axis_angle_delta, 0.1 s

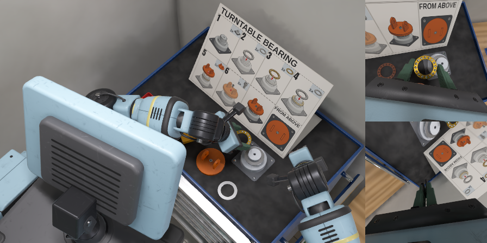R 478 -316 196, 56 10 -82, 46 78 41, 5. L 498 -114 95, 45 -35 -82, -60 -80 1, 56. Base. Camera -36 -322 1332, 35 28 -89, 53 -85 -6

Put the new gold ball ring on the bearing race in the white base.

right position: 0.0 0.0 0.0; gripper: 0.0
left position: -1.1 -4.1 -0.2; rotation: -0.09 -0.07 -0.99 4.3; gripper: 5.1
